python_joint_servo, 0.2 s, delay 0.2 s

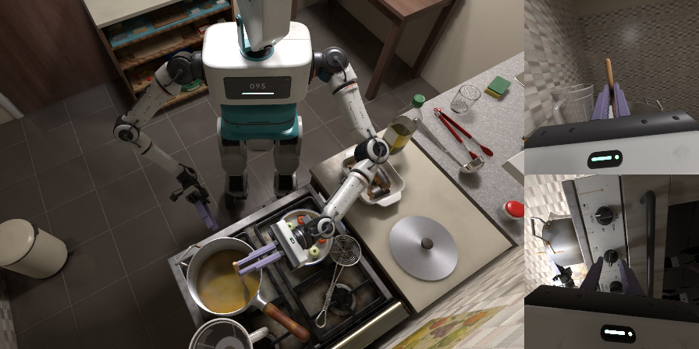R joints 31 51 -105 89 -97 -64 -101, 436 -185 795, 87 49 0, -15 26 -96, 40. L joints 65 25 -71 69 2 24 -114, 673 -48 1130, 46 -87 15, -88 -47 0, 11. Torso joints 400. Base. Camera 864 13 1978, -48 0 -88, 1 100 -1
right.servo_j([0.544, 0.898, -1.835, 1.549, -1.700, -1.116, -1.761])
right.gripper.move(0.040)
left.servo_j([1.130, 0.442, -1.243, 1.205, 0.037, 0.422, -1.997])
left.gripper.move(0.011)
torso.move(0.400)
base.move(0.000, 0.000, 0.000)

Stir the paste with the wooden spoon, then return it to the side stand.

left.servo_j([1.078, 0.491, -1.237, 1.405, 0.016, 0.352, -1.996])
left.gripper.move(0.000)
